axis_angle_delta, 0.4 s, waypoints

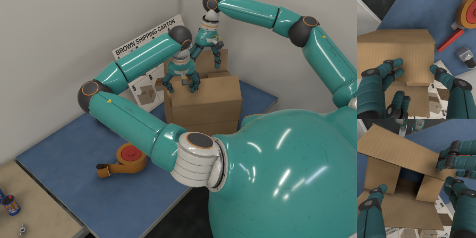R 496 49 1100, -11 16 -98, -27 95 18, 121, tips 0 -71 146, 12 67 147, -12 67 147. L 443 142 1067, 22 -10 -97, 18 98 -6, 54, tips 0 37 146, 12 -35 147, -12 -34 146. Base. Camera -433 412 1786, 70 -20 -69, -28 -96 0

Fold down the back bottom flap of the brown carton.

right position: 2.1 -0.3 3.3; rotation: 0.38 -0.24 0.89 31.1; gripper: 9.1; thumb: 0.0 1.3 0.0; index: 0.0 -2.0 0.0; middle: 0.0 -2.1 0.0
left position: 0.1 0.0 -0.3; rotation: 0.81 0.53 0.25 0.5; gripper: 5.7; thumb: 0.0 0.0 0.0; index: 0.0 0.1 0.0; middle: 0.0 -0.5 0.1
base: 0.0 -0.1 0.0
